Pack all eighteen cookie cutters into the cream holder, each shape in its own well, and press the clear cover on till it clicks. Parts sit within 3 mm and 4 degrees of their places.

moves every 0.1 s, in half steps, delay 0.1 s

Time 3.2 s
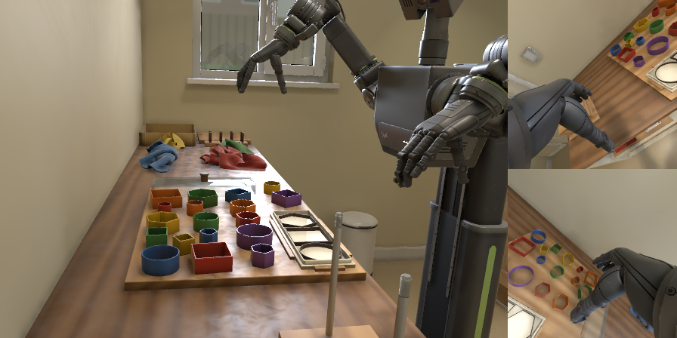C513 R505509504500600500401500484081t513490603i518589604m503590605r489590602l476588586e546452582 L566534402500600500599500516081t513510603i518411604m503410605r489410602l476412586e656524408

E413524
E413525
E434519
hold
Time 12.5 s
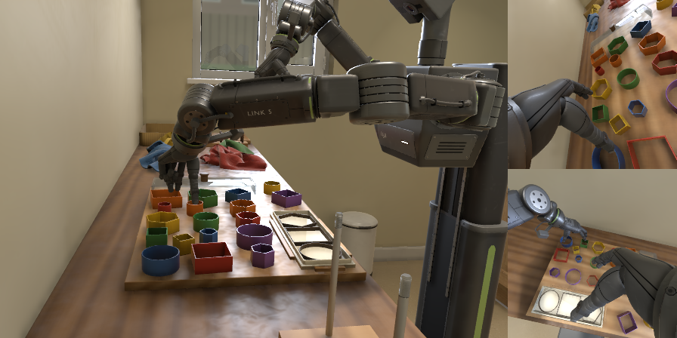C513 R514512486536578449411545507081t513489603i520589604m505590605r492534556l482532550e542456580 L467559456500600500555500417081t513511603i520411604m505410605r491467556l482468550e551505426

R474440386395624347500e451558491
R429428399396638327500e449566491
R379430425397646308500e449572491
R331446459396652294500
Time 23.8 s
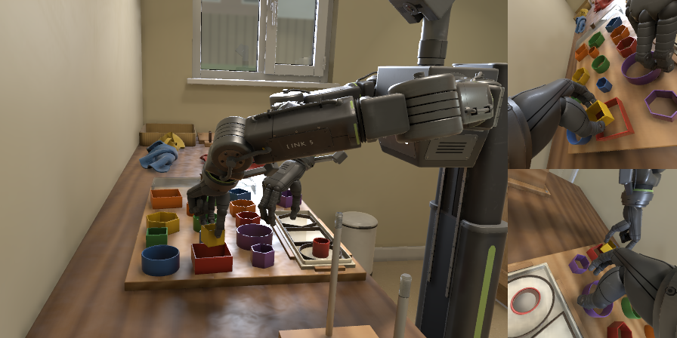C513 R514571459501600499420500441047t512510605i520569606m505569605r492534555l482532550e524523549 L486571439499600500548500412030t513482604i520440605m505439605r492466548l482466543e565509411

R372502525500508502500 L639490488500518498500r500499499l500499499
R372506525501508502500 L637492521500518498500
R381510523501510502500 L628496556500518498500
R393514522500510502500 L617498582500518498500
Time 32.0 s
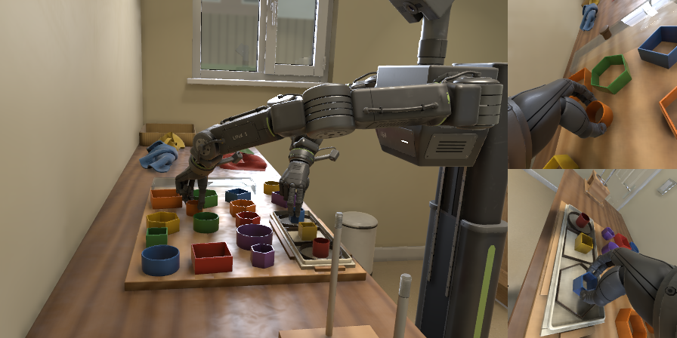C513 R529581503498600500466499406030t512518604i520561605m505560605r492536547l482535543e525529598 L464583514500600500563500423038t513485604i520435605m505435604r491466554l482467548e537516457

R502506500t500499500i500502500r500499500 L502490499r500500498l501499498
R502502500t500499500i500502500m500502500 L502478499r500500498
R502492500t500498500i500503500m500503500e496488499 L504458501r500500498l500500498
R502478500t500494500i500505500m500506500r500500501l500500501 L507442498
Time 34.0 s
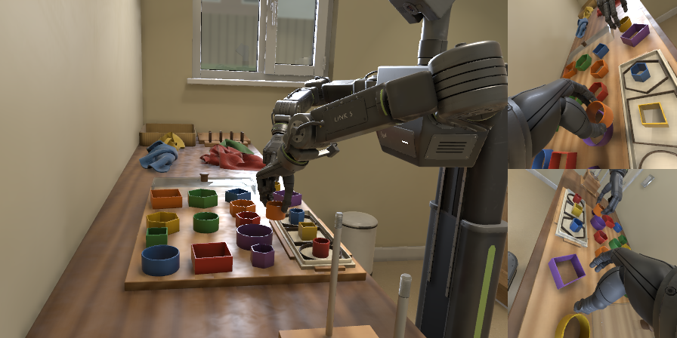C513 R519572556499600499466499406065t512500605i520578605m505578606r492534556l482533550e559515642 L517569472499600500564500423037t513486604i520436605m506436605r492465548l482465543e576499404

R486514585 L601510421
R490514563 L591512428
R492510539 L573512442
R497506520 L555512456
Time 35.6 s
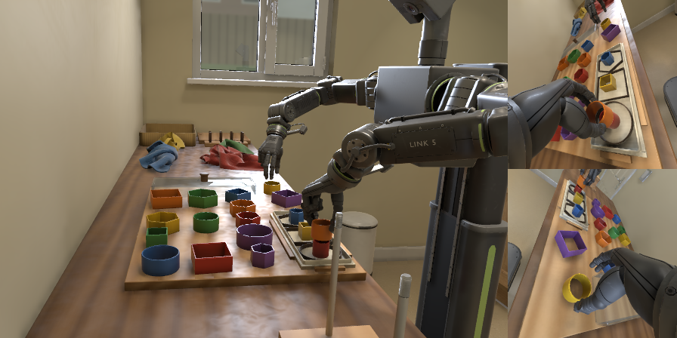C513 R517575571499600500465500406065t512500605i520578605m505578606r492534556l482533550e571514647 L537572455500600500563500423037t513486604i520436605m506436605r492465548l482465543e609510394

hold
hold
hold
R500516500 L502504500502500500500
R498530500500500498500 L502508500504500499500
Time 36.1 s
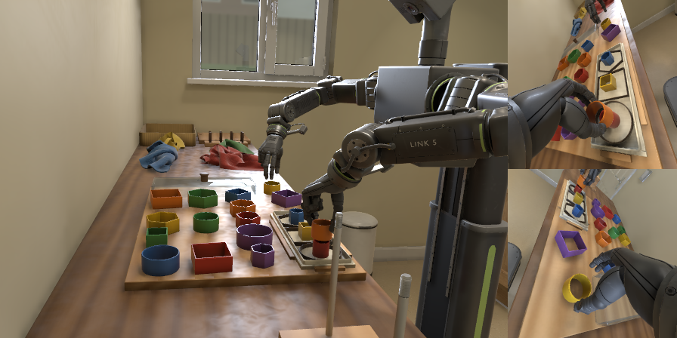C513 R517575571499600500465500406065t512500605i520578605m505578606r492534556l482533550e571514647 L537572455500600500563500423037t513486604i520436605m506436605r492465548l482465543e609510394

R499542498 L502514500
R500542498t500502500i500498500m500498500 L502518500
R502534500t500508500i500492500m500492500 L502524500
R504522501t500511500i500488500m500488500 L502530500
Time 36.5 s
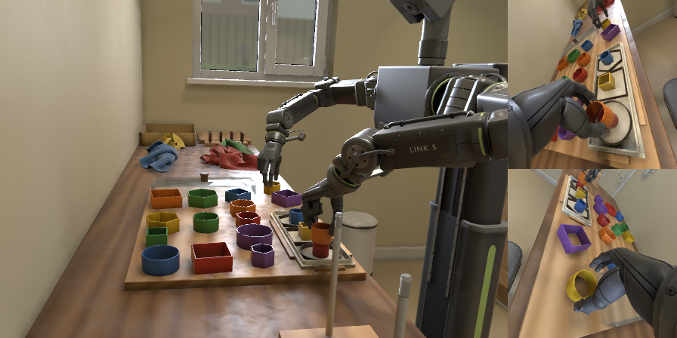C513 R516581571500600500465500406063t512501605i520577605m505577606r492534556l482533550e569515647 L537574455501600502563501423037t513486604i520436605m506436605r492466548l482465543e608510394

R502512500t500511500i500489500m500488500 L502534500
Rt500501500i499500500m500499500 L502532500
Rt501506500i499499500m500499499r500500499l500500499 L502526500
Rt501511499i499497499m500497498r500500497l500500498 L502520500t501491499i499505499m500503500r500499500
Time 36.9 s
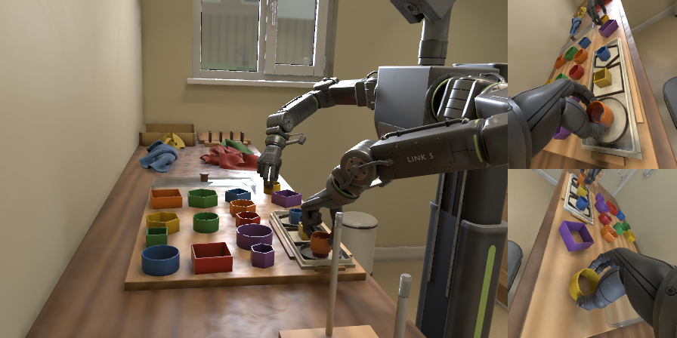C513 R516583571500600500465500406049t512507605i520569606m505569606r492534556l482533550e568515646 L537580455501600502563501423037t513486604i520436605m506436605r492465548l482465543e607511394

Rt501512499i500495500m500495499 L502514500t500497500i500502500m500501500
R502498500t500512499i500493500m500493499l501500498 L502510500t500501500i500499500m500499500r500501500
R502490500m500492499r500500498l501500498 Lt500501500i500499500r500501500
R502478500t500512499i500493499r500500498 L502500500t500502500i500498500m500498500
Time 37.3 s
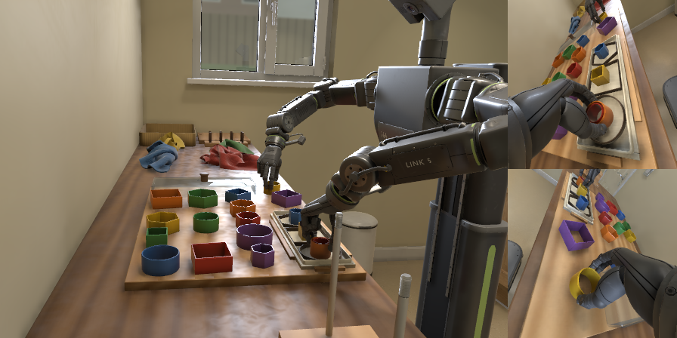C513 R516583571500600500465500406046t513510605i520568606m505569605r492534553l482533548e568515646 L537582455501600502563501423040t513487604i521435605m506435605r492466548l482465543e606511394

R502458500m500493499r500500498l500500498 L502490500t500502500i500497500m500497500
R503442495 L502478500t500506500i500494500m500494500r500500501l500500501
R507446473r500500498l500500498 L502460500i500494500l500501503
R512456445 L500448500500498500500r500500504
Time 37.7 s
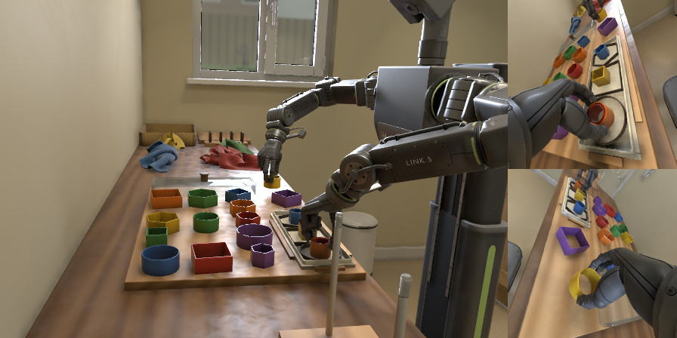C513 R516577570500600500465500406046t513509605i520568605m505568605r492534551l482533546e569514647 L537580455501600502563501423048t513491604i521430605m506430605r492466548l482465544e606511394

R520470408r499500498l500501498e437498473 L485448500500488500500l501502503
R523476380e410500456 L467456502500476500500t500502500i499498500m500498500l501501503
R527480362 L442464502500464500500r500500502l501501502
R529484355r500501499l500501499 L421466502500456502500
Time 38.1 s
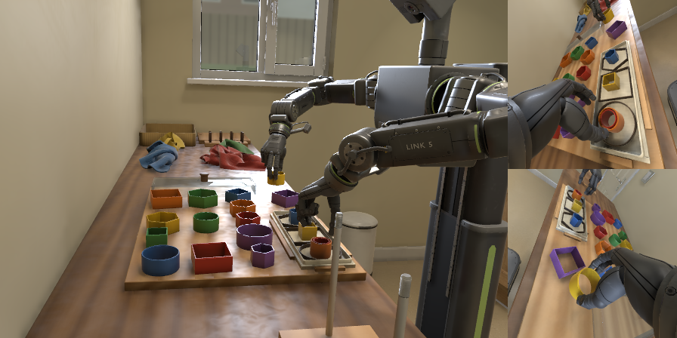C513 R519572556501600501465501406046t513509605i520568605m505568605r491534549l482534544e562514644 L534573455501600501569501428054t513494604i520427605m506427605r492466552l482467548e607510394

R530486351 L410470504500452502500r500500502l500500501
R531488349 L403474506500450502500l500500501
R531490349e385514375 L401480506500448502500r500500502l500500501
R531492349 L399484507500448502500l500500501
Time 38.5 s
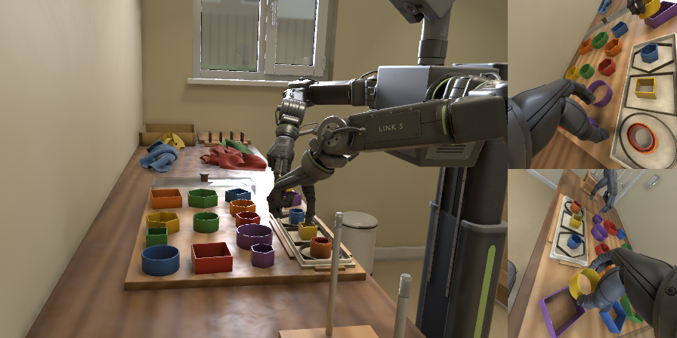C513 R523570533501600501465501406046t513509605i520568605m505568605r492534548l482535543e543516630 L520569456501600501585500448056t512495604i520426605m506427605r492466554l482468549e597507396

R531494349r500501499 L398488505500448502500
R533494349 L397492507500448502500
R532496351 L397496507500448502500
R532498351e451514337 L399500507498448501500
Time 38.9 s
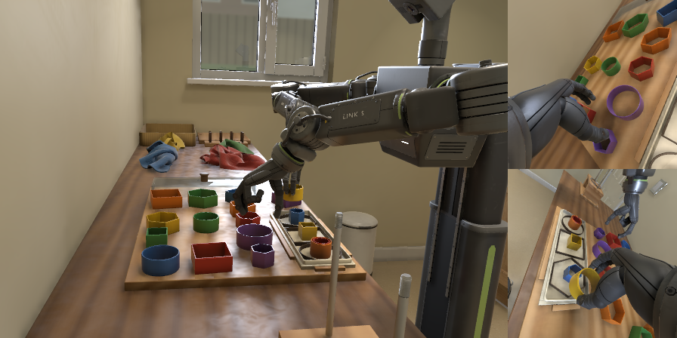C513 R527569508501600501465501406046t513509605i520568605m505568605r492535547l482535543e527519608 L503567456501600501597500474056t512495604i520426605m506427605r492466555l482468550e583505400

R530500351 L405504507498446501500e415498550
R530502351 L416508505498448501500e418500555
R530504351 L434508506498454501500
R532506353 L453510505498462501500
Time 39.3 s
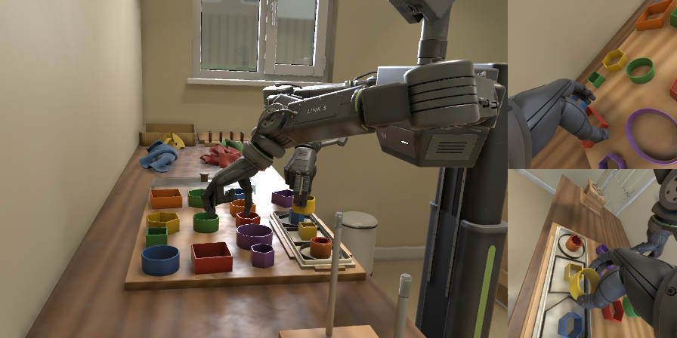C513 R532569485501600501465501406046t513509605i520568605m505568605r492535547l482535543e520520582 L488568457501600501600499502056t512495604i520426605m506427605r492466555l482468550e569504408

R530508361 L472506503499474504500
R528508377
R521510402e527526404 L495500503500494502500
R517510428e526534430
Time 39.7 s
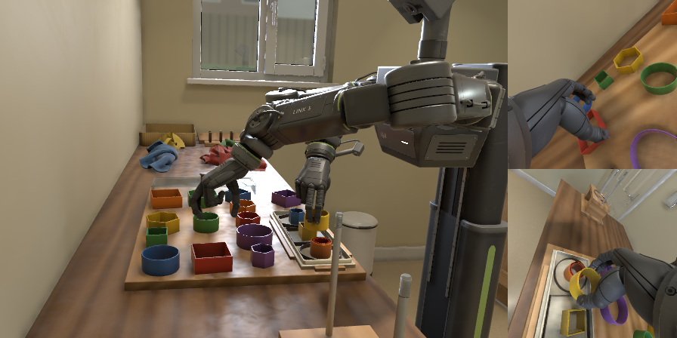C513 R536571463501600501465501406046t513509605i520568605m505568605r492535547l482535543e521523559 L484569457500600501599500516056t512495604i520426605m506427605r492466555l482468550e563505412

R509508459e519532459
hold
hold
R502500500
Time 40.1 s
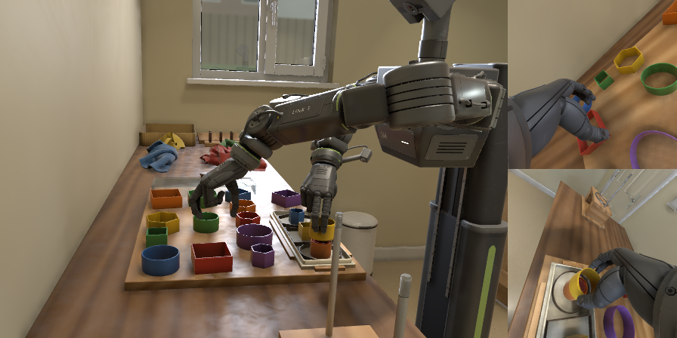C513 R537572455500600501465501406046t513509605i520568605m505568605r492535547l482535543e525527550 L483569457500600501599500517056t512495604i520426605m506427605r492466555l482468550e562505413

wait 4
R501498504 L503498503
hold
R501498504
hold
hold
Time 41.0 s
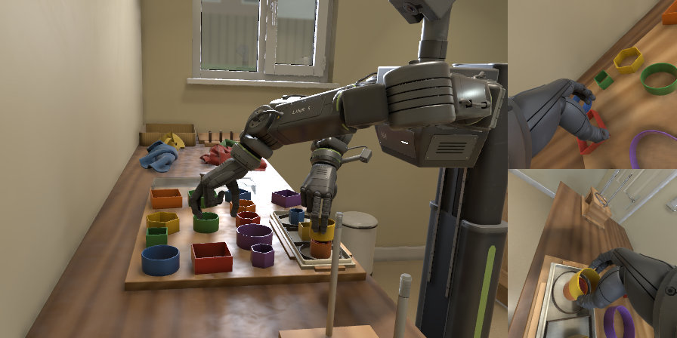C513 R537572455500600500465500406046t513509605i520568605m505568605r492535547l482535543e525527550 L484569457500600500599500516056t512495604i520426605m506427605r492466555l482468550e563505413

R501502502501502502500 L480498507
R501508502 L454498511
R500514502 L417504518
R499520504500500502500 L391510522
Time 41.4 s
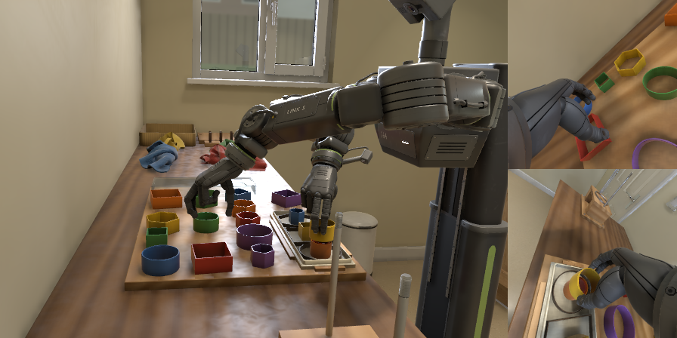C513 R537573455500600501465501406046t513509605i520568605m505568605r492535547l482535543e525527550 L479569458500600501599500516056t512495604i520426605m506427605r492466555l482468550e561505414

R499526504 L376518524498498501500e419522597
R501532502e508530502 L378524524
R504534501e512540501 L397524521
R504532501e514546502 L423520517
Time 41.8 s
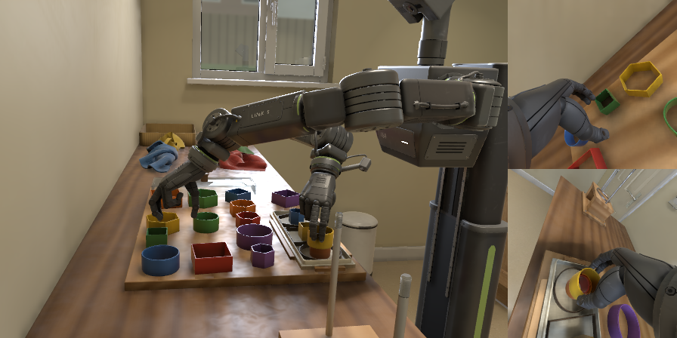C513 R537577456499600501465500406046t513509605i520568605m505568605r492535547l482535543e525530550 L460572461501600500599499517056t512495604i520426605m506427605r492466555l482468550e549509428

R504526501 L454512511
R503518503t501510499i499495500m500496500r500501500
R501512502t500503500i500498500m500498500
R501508502t500499500i500501500m500501500r500499500
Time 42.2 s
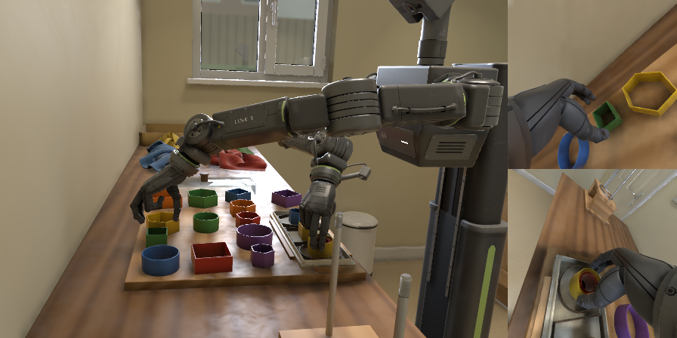C513 R537581455499600501465500406046t513509605i520568605m505568605r492536547l482535543e527536550 L453575463501600500598499517056t512495604i520426605m506427605r492466555l482468550e544512437

R501506502t500499500i500501500r500499500
R501502502t500498500i500502500m500502500
R501490502t500498500i500503500m500502500
R501478502t500495500i500506500m500506500r500500501l500500501 L501498502
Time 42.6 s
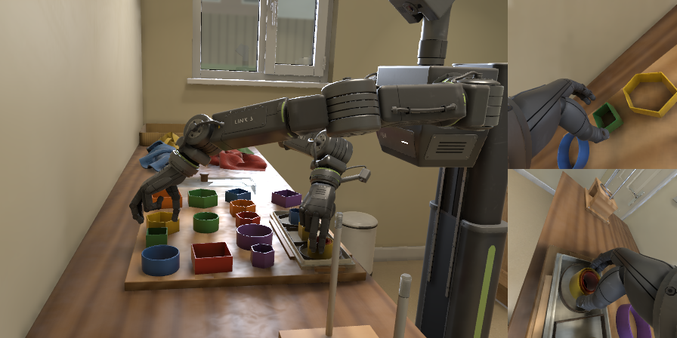C513 R537582456499600501465500406050t513507605i520570605m505570605r492535547l482535543e528536551 L452575463500600500598500517056t512495604i520426605m506427605r492466555l482468550e543512438

R501460502t500495500i500507500m500507500r500498502l501498502
R500448506m500505500r500499505l500498504
R489450526500504500500r500499503l500499503
R477462550500508500500t500498500i500502500m500502500r500500503l500500502
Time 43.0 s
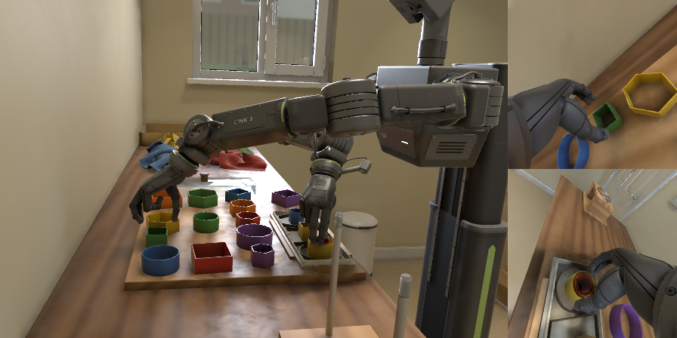C513 R537576456499600500465500406062t513502605i520577605m505577605r492533551l482533546e527534551 L452575463500600500598500517056t512495604i520426605m506427605r492466555l482468550e543513438

R460474583500512500500r500501503l500500501e475486580
R448480606500514500500l500500501e475488605
R439484623500516500500r500500503l500500501e479488623
R438490629500516498500l500500501e486486627
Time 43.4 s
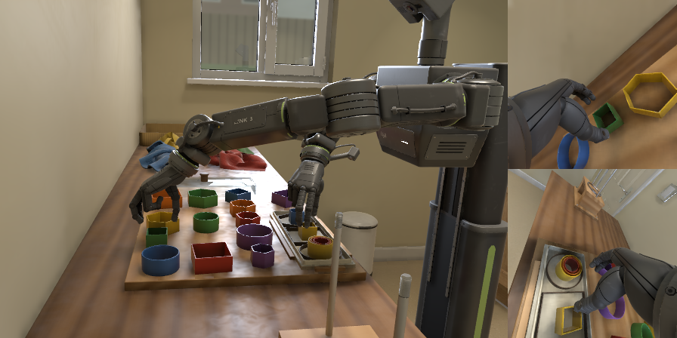C513 R530572468499600500459500409065t513500605i520578605m505578605r492534554l482533547e523532561 L452575463500600500598500517056t512495604i520426605m506427605r492466555l482468550e543513438

R437492632502516499500l500500501e495488631
R435494632502516499500l501500502e505490633
R435496632502516500500e514488632
R435498632500516500500
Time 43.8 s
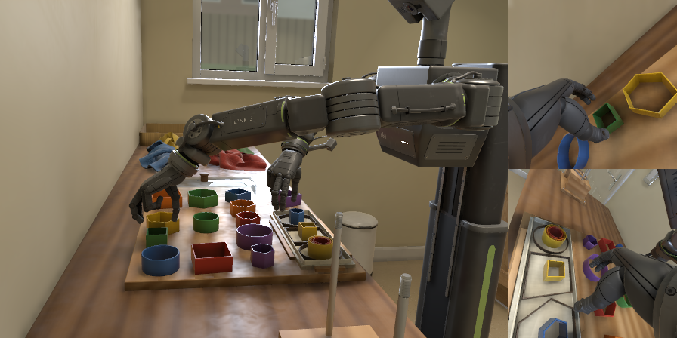C513 R520571489499600500451500413065t512500605i520578605m505578605r492534555l482533549e522530582 L452575463500600500598500517056t512495604i520426605m506427605r492466555l482468550e543513438

R435500632500518500500
R435500632500518498500
R435502632502518500500
R435504632502516500500
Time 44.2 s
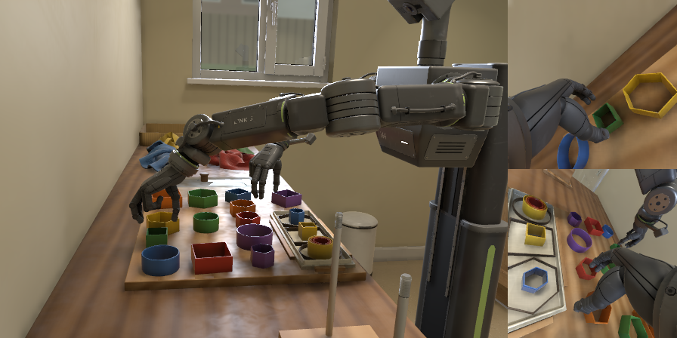C513 R509571509500600500443500418065t512500605i520578605m505578605r492534555l483533550e526528602 L452575463500600500598500517056t512495604i520426605m506427605r492466555l482468550e543513438

R436506630502516500500e553478600
R438508629500516500500e554476588
R440510621500518500500
R447512608500518500500
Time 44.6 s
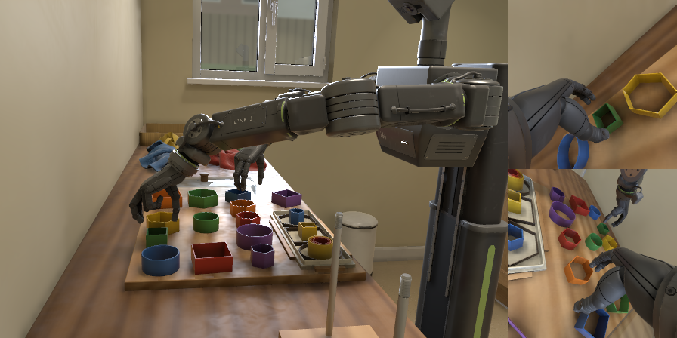C513 R499572530499600500436500423065t512500605i520578605m505578605r492534555l483533550e534526619 L452575463500600500598500517056t512495604i520426605m506427605r492466555l482468550e543513438

R459512587500516500500
R469512562500512500500
R482508537502508500500
hold
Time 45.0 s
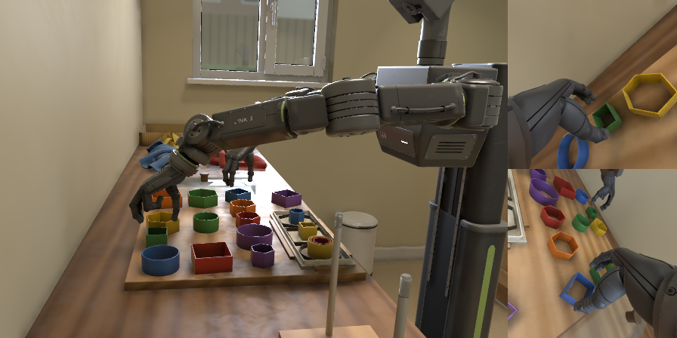C513 R492574544500600500430500429065t512500605i520578605m505578605r492534555l483533550e541524627 L452575463500600500598500517056t512495604i520426605m506427605r492466555l482468550e543513438

hold
hold
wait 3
R503498497 L503498497
hold
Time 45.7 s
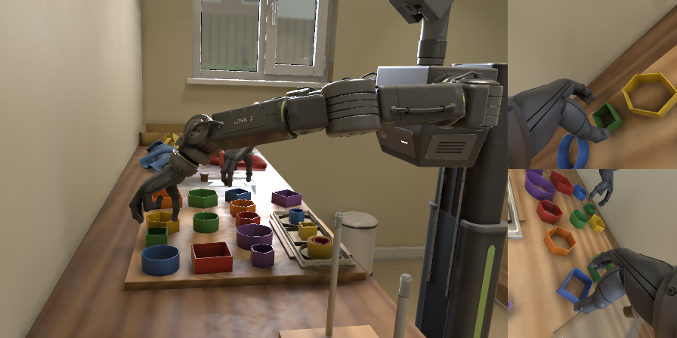C513 R491575545500600500429500430065t512500605i520578605m505578605r492534555l483533550e542524628 L452575463500600499598500517056t512495604i520426605m506427605r492466555l482468550e543513438

R503498497
hold
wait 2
L502516499
L501532496502498500500
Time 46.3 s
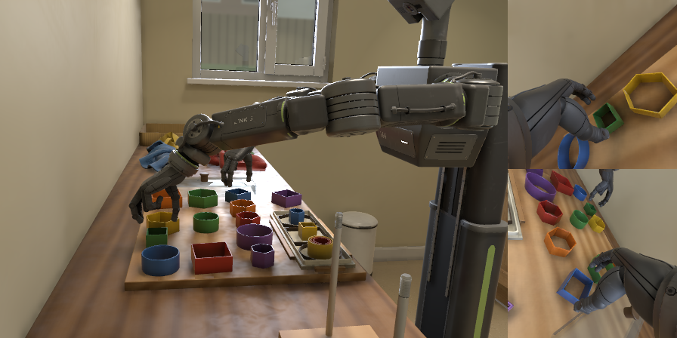C513 R491575545500600500429500430065t512500605i520578605m505578605r492534555l483533550e542524628 L452575463500600500598500517056t512495604i520426605m506427605r492466555l482468550e543513438

L501544496
L502544499t500497500i500503500m500503500
L504534499500500500500t500491500i500508500m500508500
L504522499t500488500i500512500m500512500
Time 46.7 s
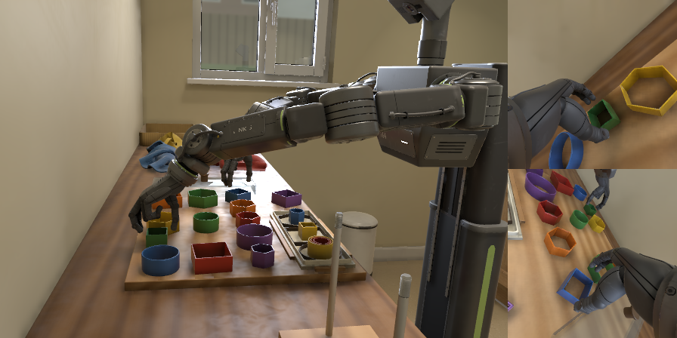C513 R491575545500600501429500430065t512500605i520578605m505578605r492534555l483533550e542524628 L452580462500600500598500518055t512495604i520427605m506427605r492466555l482468550e543516439

Lt500489500i500511500m500511500
Lt500497500i500501500m500501500
Lt501492499i500501499m499501499r500500498l500499498
Lt501488498i500502499m499503499l501500498
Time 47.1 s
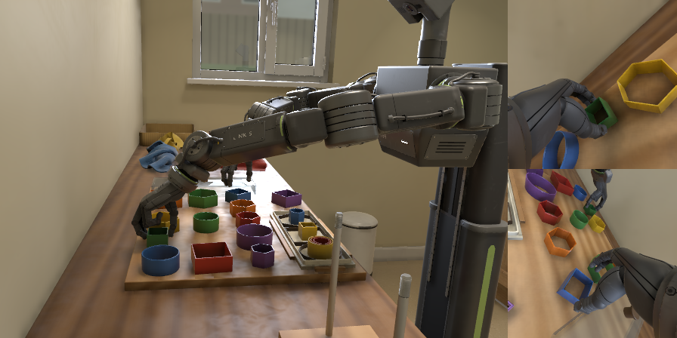C513 R491575545500600500429500430065t512500605i520578605m505578605r492534555l483533550e542524628 L452583462500600500598500518040t512488605i520436606m506436605r492466555l482468550e543518439

Li500504499r500500497l501500498
L502500500t501488498i500507499m500507499l501500498
L502492500r500500498
L502480500r500500498l500500498
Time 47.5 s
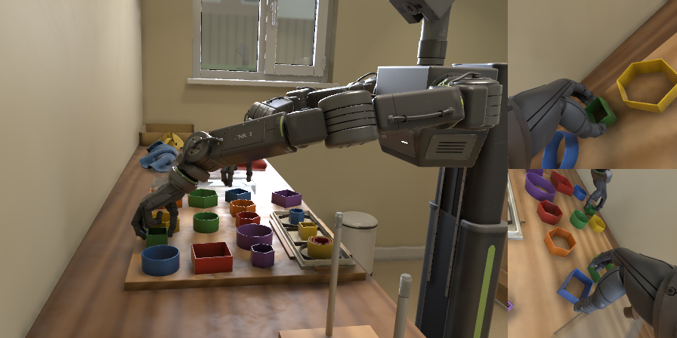C513 R491575545500600500429500430065t512500605i520578605m505578605r492534555l483533550e542524628 L452583462500600500598500518039t513486604i520435605m505435605r492466552l483467547e543518439

L502458500r500500498l500500498
L506442500500502500500
L520444501500510500500t500488498r500500498l500500498
L538456506500522500500e521468458
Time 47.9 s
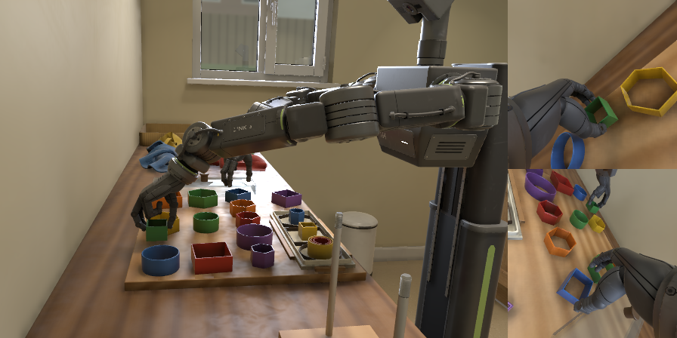C513 R491575545500600500429500430065t512500605i520578605m505578605r492534555l483533550e542524628 L452577462500600500598500517039t513486604i520435605m505435605r492466550l483467545e543515438

L562470510500534500500e532470438
L579476514500544500500r499499499l500499499
L593482516502548499500
L599482517502550499500
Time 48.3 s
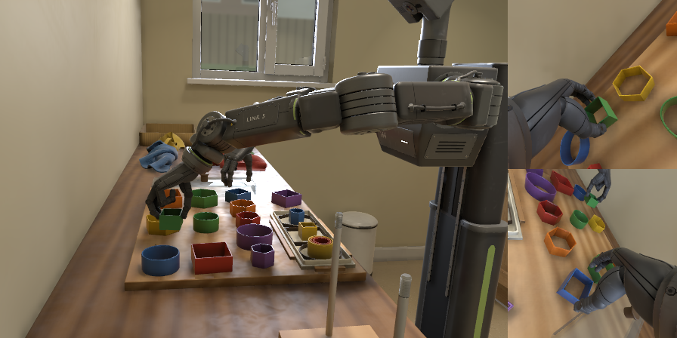C513 R491575545500600500429500430065t512500605i520578605m505578605r492534555l483533550e542524628 L461572464499600499600501499039t512486604i520435605m505435605r492466548l482466544e548510429

L600486520502552499500
L600488520500552498500r500499499l500499500e552488443
L600490520500552498500
L600492520500552498500
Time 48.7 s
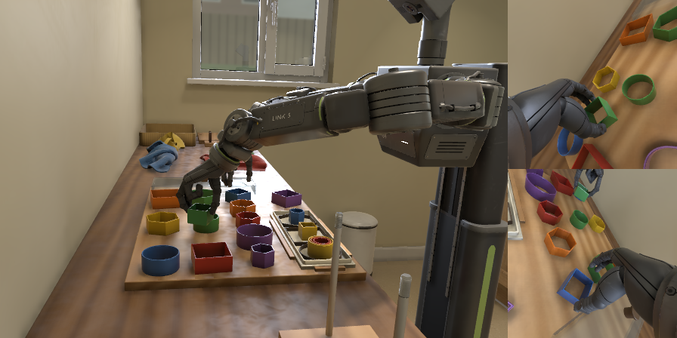C513 R491575545500600500429500430065t512500605i520578605m505578605r492534555l483533550e542524628 L476570467499600500596501472039t512486604i520435605m505435605r491465548l482466543e557508418

L600494520500552498500
L600494520500552498500
L600496520500552498500
L600498520502552499500e545496468
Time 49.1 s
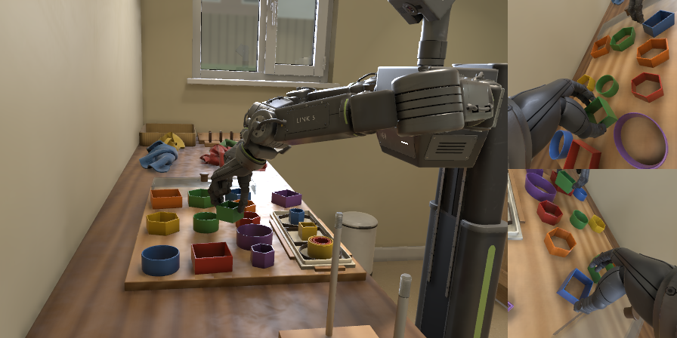C513 R491575545500600500429500430065t512500605i520578605m505578605r492534555l483533550e542524628 L492569470499600499584500446039t512486604i520435605m505435605r491465547l482465543e565508410

L600500520502552499500e542500472
L600500520500552498500
L600502520500552498500
L602504520500552498500
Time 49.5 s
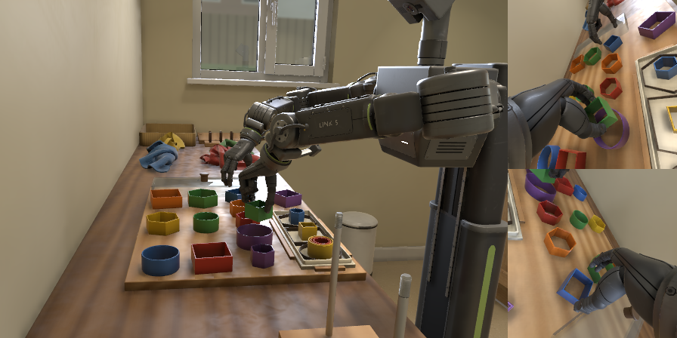C513 R491575545500600501429500430065t512500605i520578605m505578605r492534555l483533550e542524628 L507569473499600500566500425039t512486604i520435605m505435605r491465547l482465543e573507405

L600506520500552498500
L598506519500550498500
L592508520500550498500
L584510518500550498500
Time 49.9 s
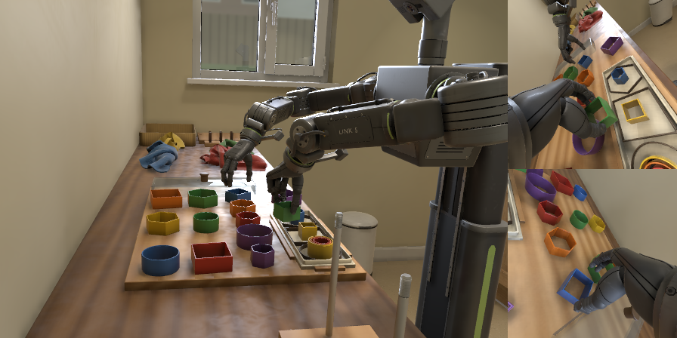C513 R491575545500600501429500430065t512500605i520578605m505578605r492534555l483533550e542524628 L522570476499600500543500410039t512486604i520435605m505435605r491465547l482465543e579509402

L566510515500546498500e508506494
L549510511500538498500e502506499
L531506506500526498500e498504501
Le498504501
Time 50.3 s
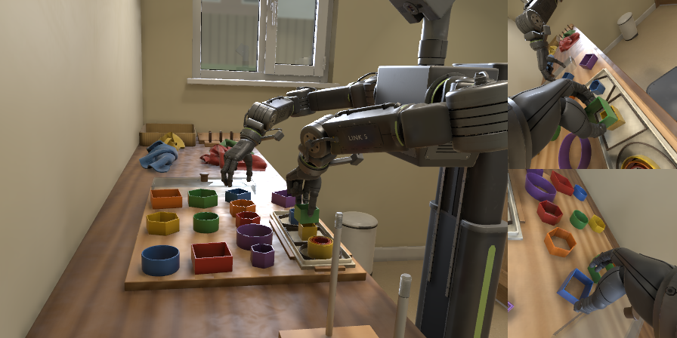C513 R491575545500600501429500430065t512500605i520578605m505578605r492534555l483533550e542524628 L532572478500600500521500402039t512486604i520435605m505435605r491465547l482465543e582511400

hold
L504500501t502488498i498506499m500507498r500499499
hold
hold
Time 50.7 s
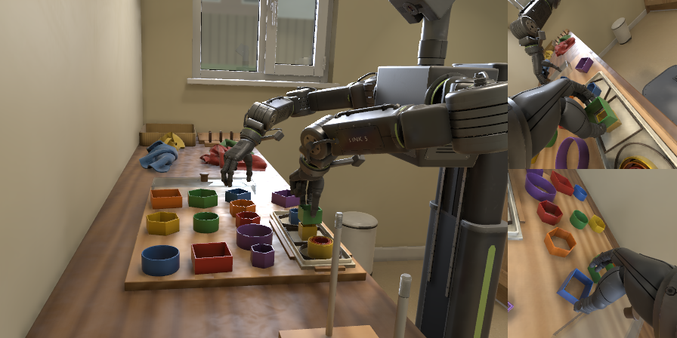C513 R491575545500600501429500430065t512500605i520578605m505578605r492534555l483533550e542524628 L534572478500600500516500401039t513486604i519435605m506435605r492464547l482465543e582511400

hold
hold
L502500500
Lt499488498i500506500
hold
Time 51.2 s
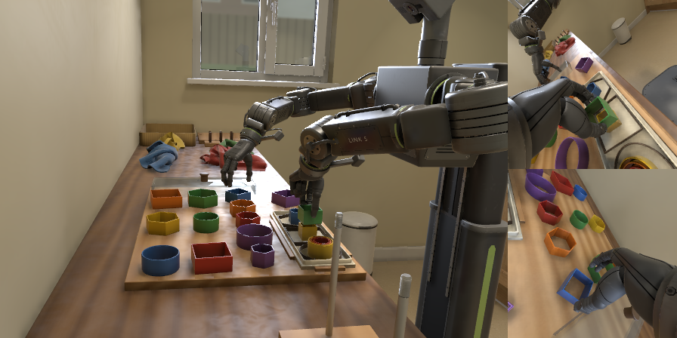C513 R491575545500600501429500430065t512500605i520578605m505578605r492534555l483533550e542524628 L534572478500600500516500401039t514486604i519435605m506435605r492464547l482465543e582511400

L501500502
hold
hold
hold
R502514499498498500500 L500502498502500500500
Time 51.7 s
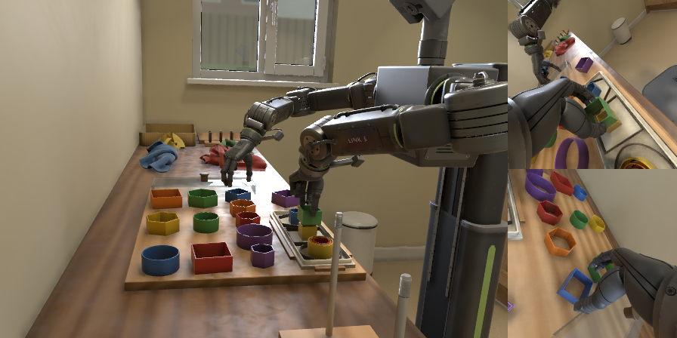C513 R491575545500600501429500430065t512500605i520578605m505578605r492534555l483533550e542524628 L534572478500600500516500401039t513486604i519435605m506435605r492464547l482465543e582511400

R502530499 L500504498502500499500
R502542499 L500510498
R502542499t500502500i499498500m500497500 L500516498
R502534499t500507500i499492500m500492500 L502524500
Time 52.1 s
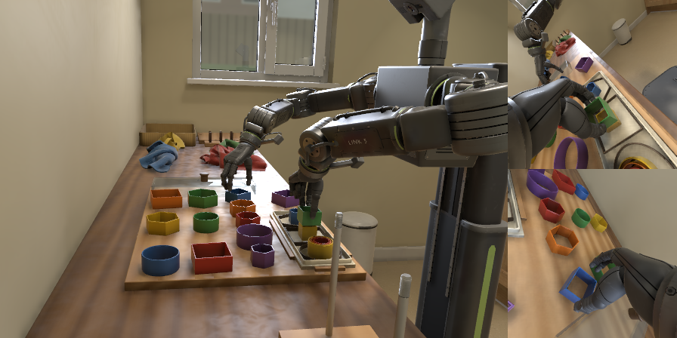C513 R491578544500600500429500429065t512500605i520578605m505578605r492534555l483533550e542525628 L533573478501600501517501401039t512486604i519435605m506435605r492464547l482465543e582512400

R502524500t500511500i500488500m500488500 L502530500
Rt500511500i500489500m500489500 L504534501
Rt500509500i500496500m500495500 L502532500
Rt500502500i499500500m500499500 L502526500
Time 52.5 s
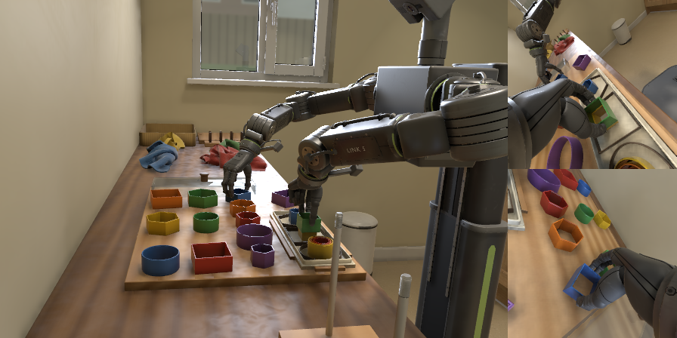C513 R491583544500600500430500429049t513507605i520569606m505569606r492534555l483533550e542527627 L533577478501600501516501401039t512486604i519435605m506435605r492464547l482465543e581513401

Rt501507500i500498500m500497499r500500498l500500499 L502520500t500491499i500504500m500505499
Rt501512499i500495499m500495498l500500498 L502514500t500497500i500501500m500502500
R502500500r500500497 L502510500t500501500i500499500m500499500
R502492500t501513499i500493500m500493499l500500498 Lt500501500i500499500m500499500
